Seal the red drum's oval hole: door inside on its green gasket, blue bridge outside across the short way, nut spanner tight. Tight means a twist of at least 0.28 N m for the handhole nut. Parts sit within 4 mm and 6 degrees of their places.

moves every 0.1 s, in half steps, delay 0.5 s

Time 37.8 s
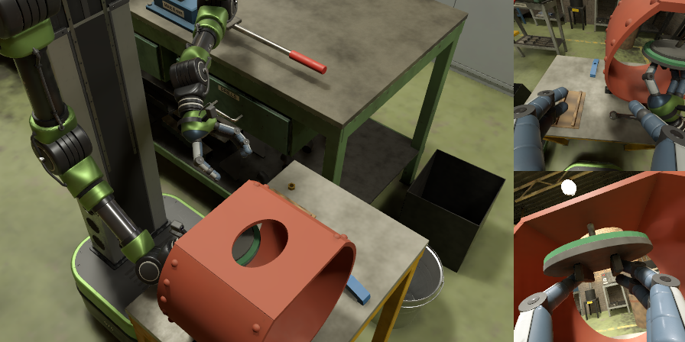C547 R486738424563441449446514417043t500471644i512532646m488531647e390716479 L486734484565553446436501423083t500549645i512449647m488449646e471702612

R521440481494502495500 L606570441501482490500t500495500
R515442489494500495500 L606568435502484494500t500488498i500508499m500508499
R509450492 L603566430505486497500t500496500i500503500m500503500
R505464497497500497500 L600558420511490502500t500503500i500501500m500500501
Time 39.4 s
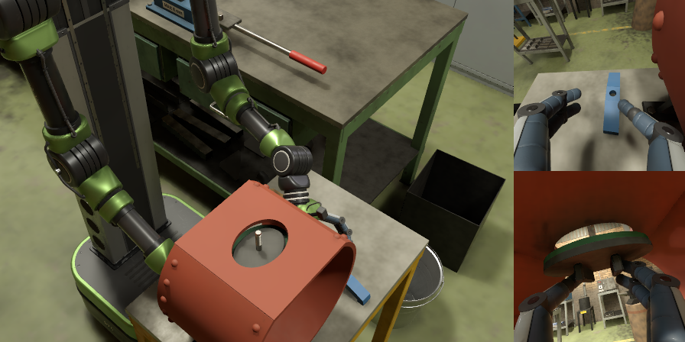C547 R500726410558437448442514420043t500471644i512533646m488531647e401716470 L548767443563566460433522429052t500535645i512466646m488466646e474715547

Lt500504500
hold
Lt500505500
Lt500505500
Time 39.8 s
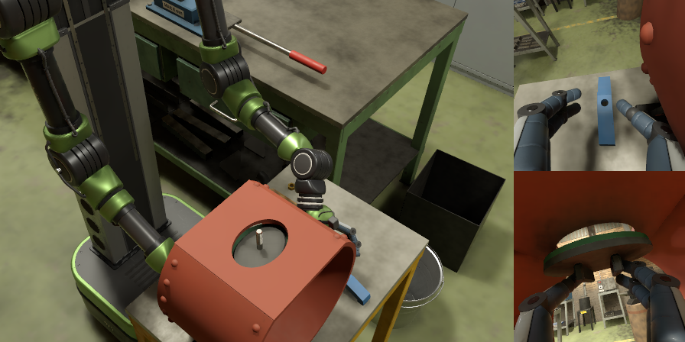C547 R500725410558437448442514419043t500471644i512533646m488531647e401716471 L550768439556570457426520436049t500533645i512466646m488466646e479713542

Lt500506500
R497490497
Lt500506500
Lt500506500
Lt500506500
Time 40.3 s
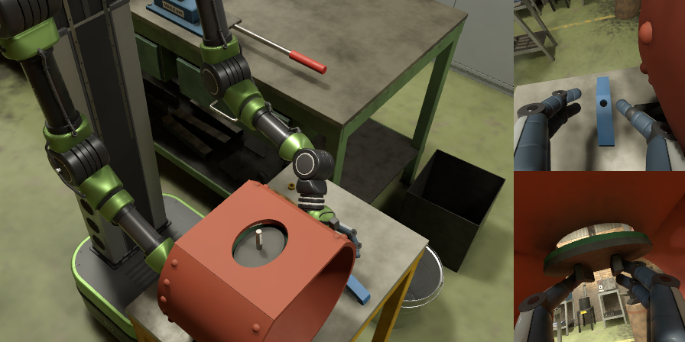C547 R500725410558437448442514419043t500471644i512533646m488531647e401716470 L550768438555571456425520437050t500533646i512466646m488466646e479713542

hold
Lt500506499
hold
L492500493
L492506491501492498500
L492518485
L493530483503490497500
L494534482
L496536483
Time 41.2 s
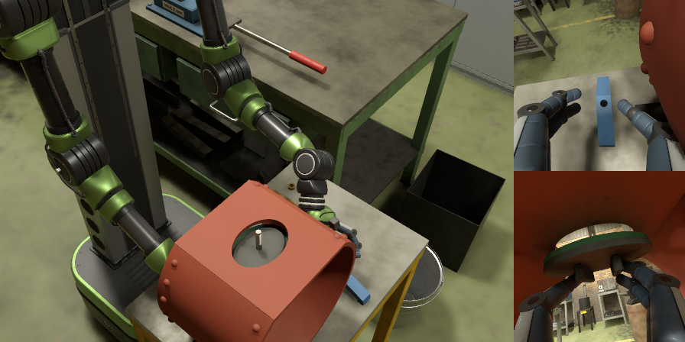C547 R500725410558437448442514419043t500471644i512533646m488531647e401716470 L550768438555571456425520437052t500535645i512466646m488466646e479713542

L498530487505492497500t500499500
L498526490t500496500
L498518496t500495500
L497512497
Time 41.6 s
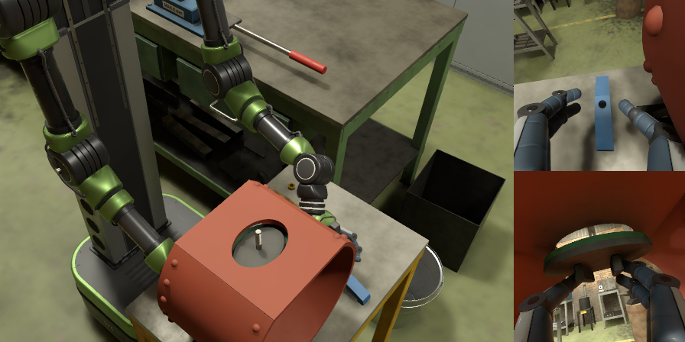C547 R500725410558437448442514419043t500471644i512533646m488531647e401716470 L550772436556571456425519436056t500539645i512466646m488466646e480712540

hold
L497500500503494497500
hold
L496498502
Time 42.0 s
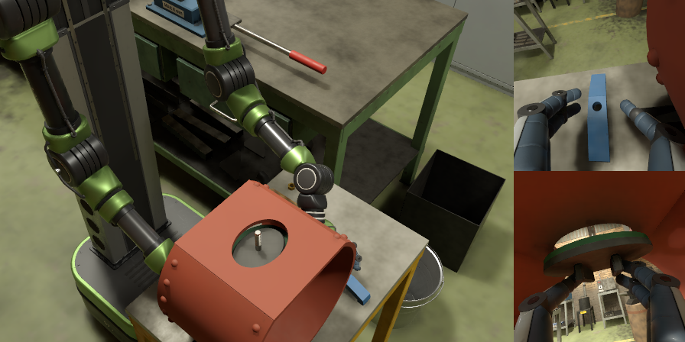C547 R500725410558437448442514420043t500471644i512533646m488531647e401716470 L551777435556571457426519436054t500538645i512466646m488466646e482711537

Lt500496500i500504500m500504500
Lt500495500i500505500m500505500
hold
Lt500496500i500505500m500505500
Lt500496500i500505500m500505500
Lt500496500i500505500m500505500
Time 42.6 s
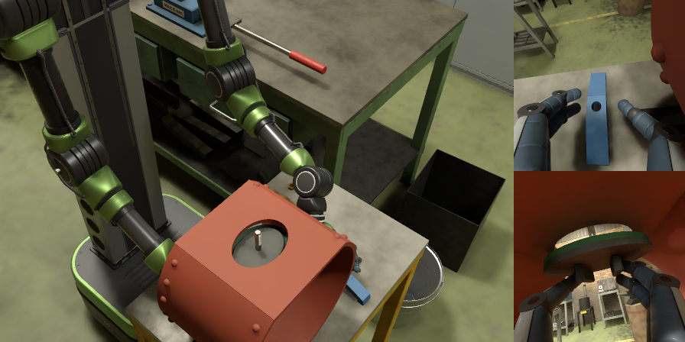C547 R500725410558437448442514420043t500471644i512533646m488531647e401716470 L551778435557571458427520435052t500535645i512466646m488466646e482711537

Lt500496500i500505500m500505500
Lt500496500i500505500m500505500
Lt500496500i500505500m500505500
Lt500496500i500505500m500501500
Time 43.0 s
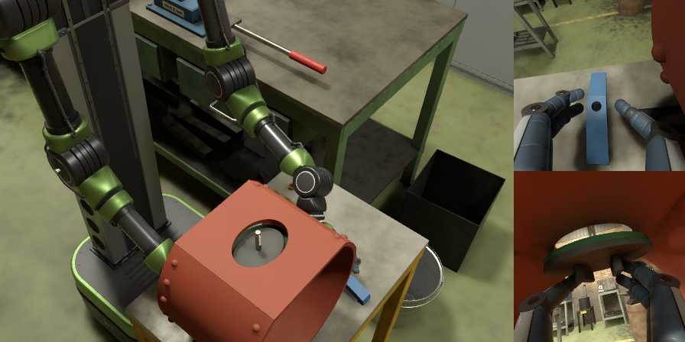C547 R500725410558437448442514419043t500471644i512533646m488531647e401716470 L551778435557571458427520435041t500530645i512472647m488472647e482711537

Lt500496500i500505500m500499500
Lt500496500i500505500m500499500
Lt500496500i500505500
Lt500496500i500505500
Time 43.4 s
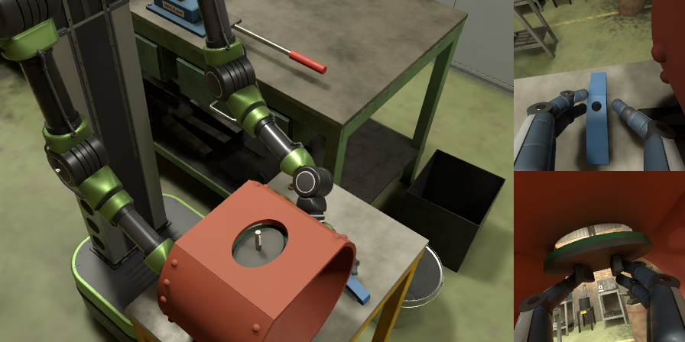C547 R500725410558437448442514419043t500471644i512533646m488531647e401716471 L551778435557571458427520435031t500525645i512478646m488477647e482711537

Lt500496501i500505500
Lt500501501i500505500
Lt500501500i500506500
Li500506500
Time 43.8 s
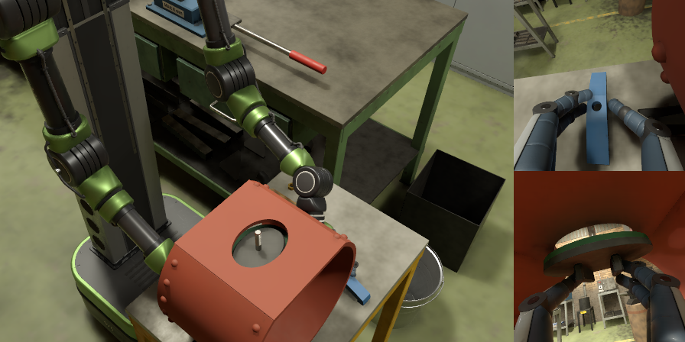C547 R500725410558437448442514420043t500471644i512533646m488531647e401716471 L551778435557571458427520435023t500520645i512483647m488476647e482711537

Li500507499
Li500507499
Lt500493498i500506497m500505499
L495490506t500483493i500514493m500514496
